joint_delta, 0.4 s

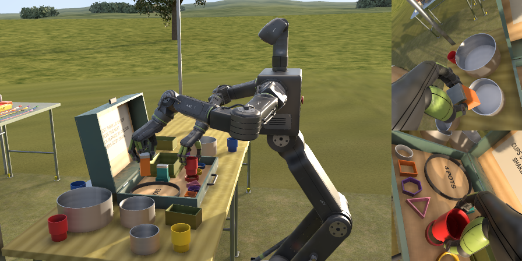R joints 74 24 -98 113 41 -58 53, 399 47 99, 0 0 -100, 66 75 0, 55, tips 15 13 124, 23 83 125, 7 83 125, -10 42 56, -22 41 51. L joints 46 83 -40 113 57 -78 59, 454 453 241, 0 -1 -100, -87 -50 0, 29, tips 15 -25 124, 23 -68 125, 6 -68 126, -10 -43 56, -22 -42 51. Torso joints 444. Base. Camera -69 1691 668, 25 -94 -24, -97 -26 -2

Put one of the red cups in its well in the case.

R489500494502472492511485t501516498i499491499m500492499r500500500l500500500 L500500500500500500500486t501483496i499509498m499509497r500501500l500500500
